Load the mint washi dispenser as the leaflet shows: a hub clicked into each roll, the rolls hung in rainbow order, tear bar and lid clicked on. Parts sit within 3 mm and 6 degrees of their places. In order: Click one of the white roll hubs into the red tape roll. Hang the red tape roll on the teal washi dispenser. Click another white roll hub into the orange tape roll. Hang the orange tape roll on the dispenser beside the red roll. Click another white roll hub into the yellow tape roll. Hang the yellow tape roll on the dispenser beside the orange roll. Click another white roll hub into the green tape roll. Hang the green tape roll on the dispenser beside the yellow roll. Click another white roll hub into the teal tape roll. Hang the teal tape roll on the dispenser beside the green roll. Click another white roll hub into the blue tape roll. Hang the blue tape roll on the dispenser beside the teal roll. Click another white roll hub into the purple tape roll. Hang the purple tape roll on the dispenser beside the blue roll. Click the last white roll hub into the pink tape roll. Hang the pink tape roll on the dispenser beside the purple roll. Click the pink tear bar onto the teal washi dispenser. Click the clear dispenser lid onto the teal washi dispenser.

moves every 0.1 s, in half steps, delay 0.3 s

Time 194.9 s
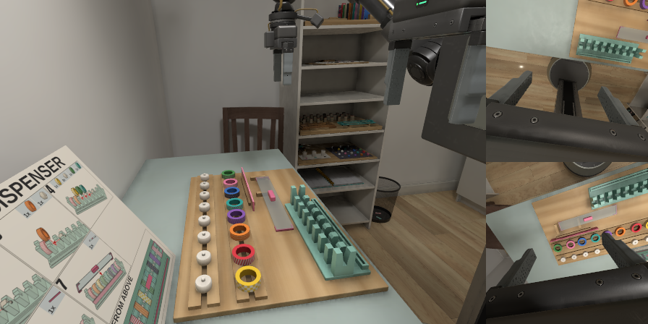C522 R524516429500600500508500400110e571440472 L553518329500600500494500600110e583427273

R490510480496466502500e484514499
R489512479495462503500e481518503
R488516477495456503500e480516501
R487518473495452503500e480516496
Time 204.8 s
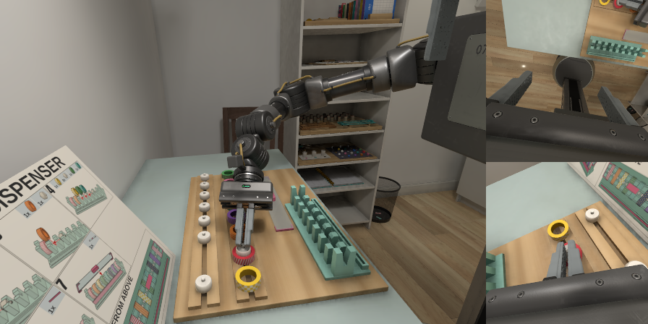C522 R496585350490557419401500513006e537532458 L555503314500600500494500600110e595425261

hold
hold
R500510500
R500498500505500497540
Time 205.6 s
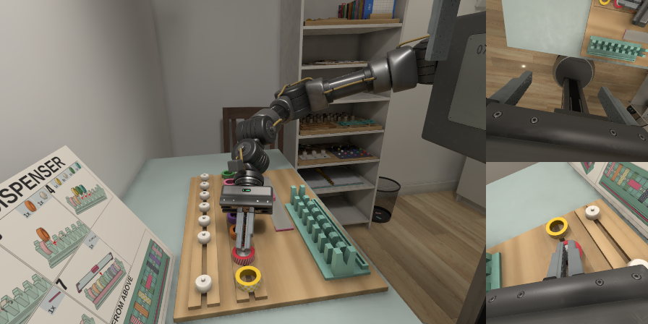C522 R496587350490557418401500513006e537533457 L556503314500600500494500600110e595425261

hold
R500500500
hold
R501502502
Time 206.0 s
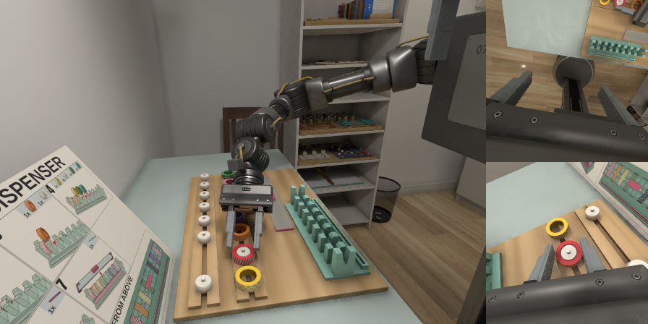C522 R496586350489557419401500513050e537533457 L556503314500600500494500600110e595425261

R500514500
R500526500
R500520500
R500508500500500500477
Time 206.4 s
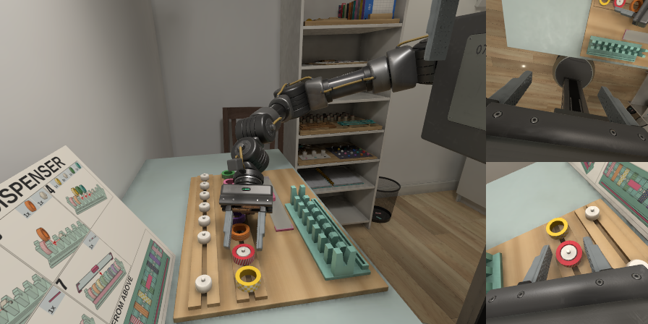C522 R496587350490557419401500513053e537533457 L555503314500600500494500600110e595425261

hold
hold
hold
hold
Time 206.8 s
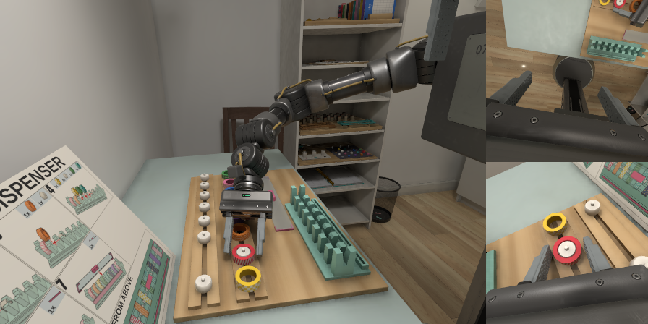C522 R495590350490557419401500513053e537535457 L555503314500600500494500600110e595425261

R500492500
R501480502501502497500
R504462500501512488500
R508448498500524478500
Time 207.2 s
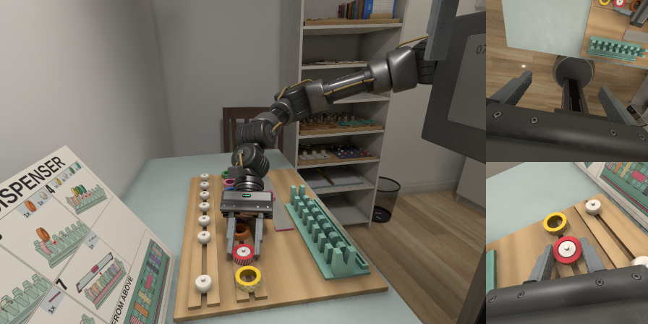C522 R496590350490557419401500513043e537535457 L555503314500600500494500600110e595425261

R516442496500540460500
R525444496500556442500
R533448495500566433500
R539450494501570430500
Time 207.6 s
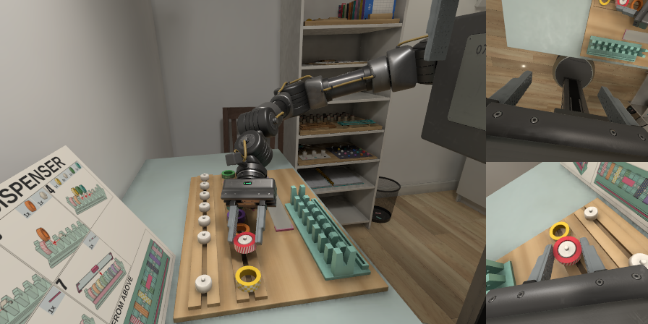C522 R497581349486559420404512525043e537532458 L555503314500600500494500600110e595425261

R546458493501568430500
R552466492501568430500
R556472492501568430500e481464462
R559478493501568430500e482464460
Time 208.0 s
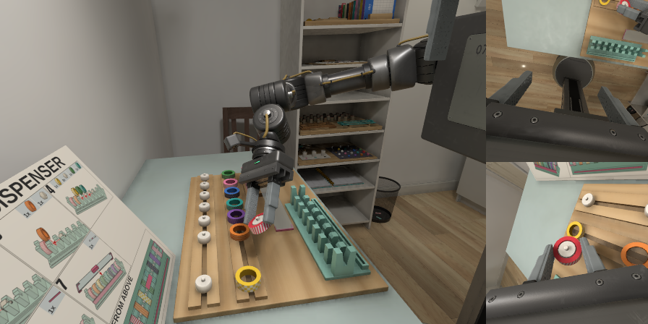C522 R504570349480567429443552564043e536528458 L555503314500600500494500600110e595425261

R563486493500568428500e485472461
R567492491500568428500
R569500490502568428500e489480465
R570508492502568428500e492478475
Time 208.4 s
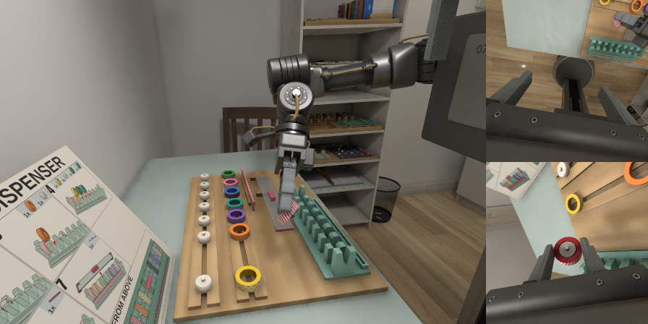C522 R516565347483577438512564576043e532521451 L555503314500600500494500600110e595425261

R567520491501568430500e496500479
R561530492501568430500e501526484
R547536495500560437500
R530536496500548451500
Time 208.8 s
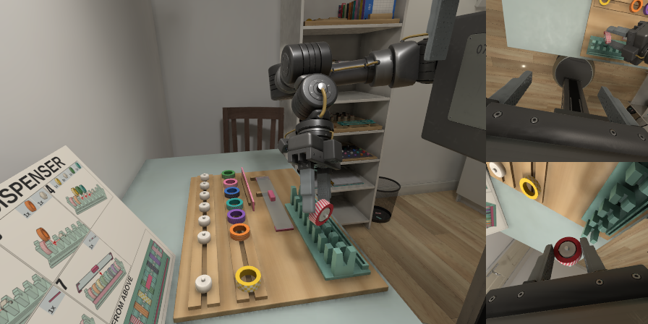C522 R531565345495583444575540553043e530517444 L555503314500600500494500600110e595425261

R515528499501530470500
R506518499500512487500
R502510499
R500504500
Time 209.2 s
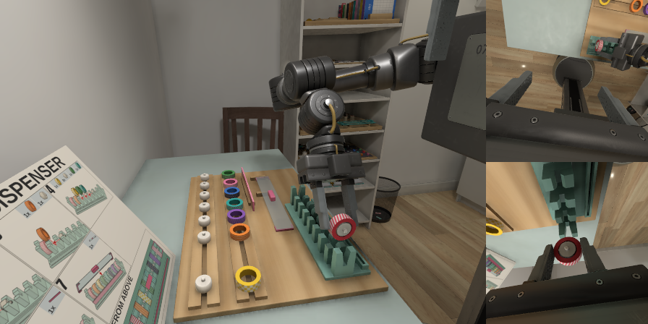C522 R540573344507582444599503517043e531524443 L555503314500600500494500600110e595425261

R498500501500502500500
hold
hold
R500500504503498501500
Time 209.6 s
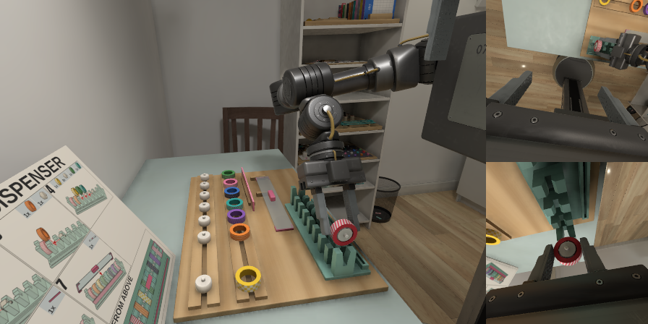C522 R540575344508582443599500514043e531527443 L555503314500600500494500600110e595425261

R499500507507500501500
hold
R501500502503500501500
hold
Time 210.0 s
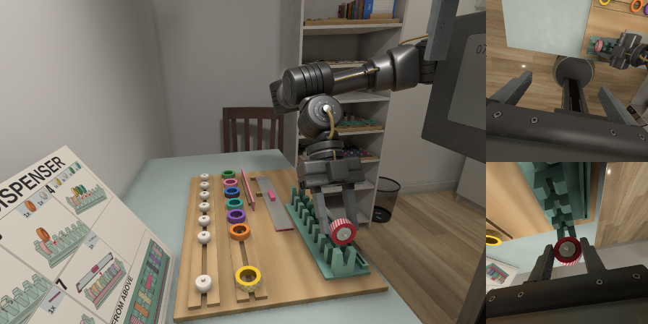C522 R540575345508582444599500513043e531527443 L555503314500600500494500600110e595425261

hold
R500508500
R500516500
R501518497
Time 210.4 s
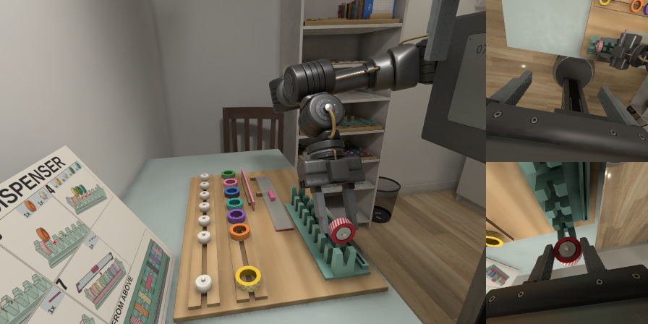C522 R540575345507584446599500513043e531525442 L555503314500600500494500600110e595425261

R500514496
R502512495
R502510495
R501512497
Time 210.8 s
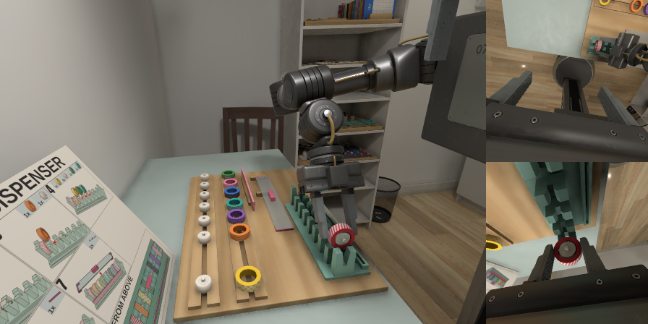C522 R540578345507584446599500513043e531527442 L555503314500600500494500600110e595425261

R502512499
R502510499
hold
hold
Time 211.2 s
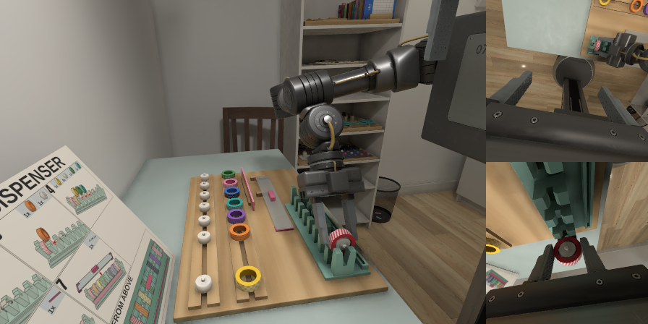C522 R540580344507584446599500513043e532529441 L555503314500600500494500600110e595425261

hold
R500508500
R498518501
R498526501
R500528500
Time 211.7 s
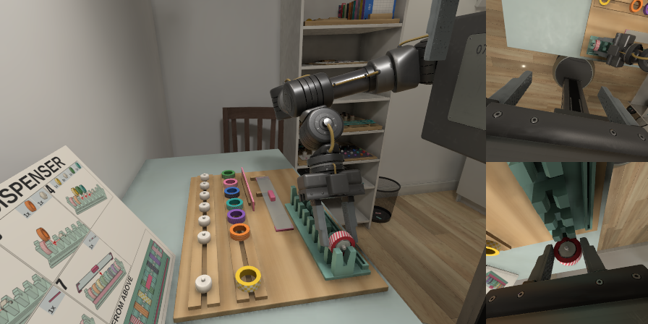C522 R540581344507584446599500513043e532530441 L555503314500600500494500600110e595425261

R501522502
R500516500500500500510
R500508500500500500509
hold
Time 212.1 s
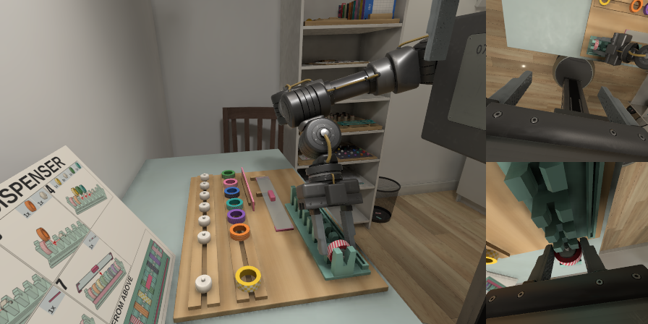C522 R540587344507584446599500513043e533534442 L555503314500600500494500600110e595425261

hold
R500498500
R500488500
R498474501501498502500
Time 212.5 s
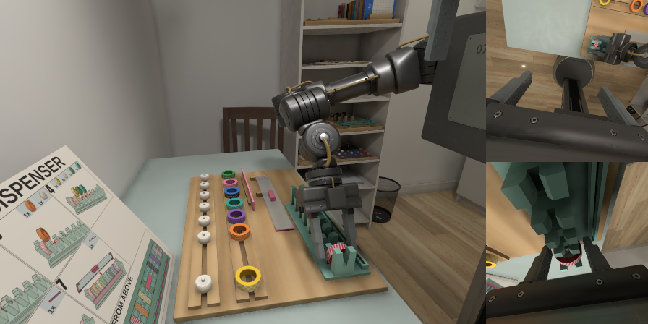C522 R540588344507584446599500513052e534535442 L555503314500600500494500600110e595425261

R488454504501488511500
R474438506498476523500
R455434513498458541500
R440440519500442558500
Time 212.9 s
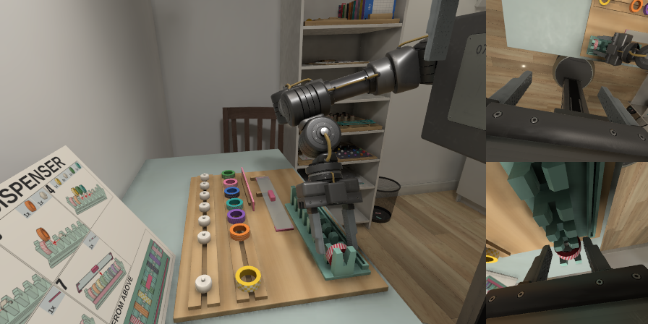C522 R539584345507584447599501515052e533533442 L555503314500600500494500600110e595425261

R428450521502432566500
R421462522500430567500
R418472523500430567500e506472544
R418480523499430570500
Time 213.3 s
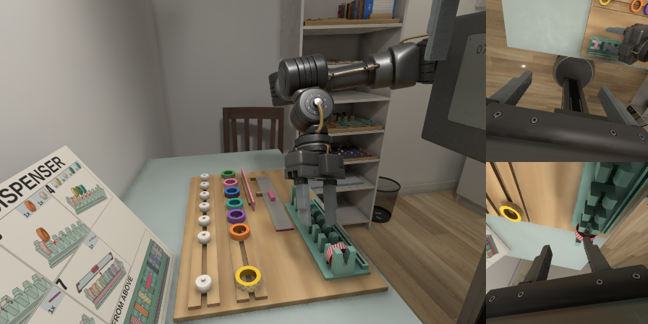C522 R529571348497584447582533547052e531521444 L556503314500600500494500600110e595425261

R416486524499430570500
R416494524499430570500
R418502523500430567500
R420506524500430567500
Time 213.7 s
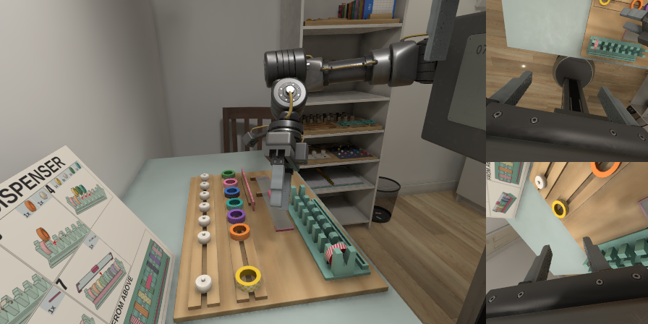C522 R511565352484579441523561576052e531515452 L555503314500600500494500600110e595425261

R420510524499430570500
R420518524497430571500
R424526522499430570500
R430534522498432568500e496498487
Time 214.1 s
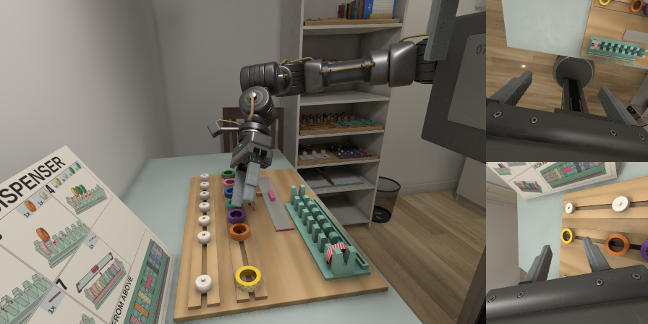C522 R493566358480570431453555569052e534517460 L555503314500600500494500600110e595425261

R446540518499440561500e487500475
R462542513500450549500e491510469
R481532507499470530500
R493522504500486513500
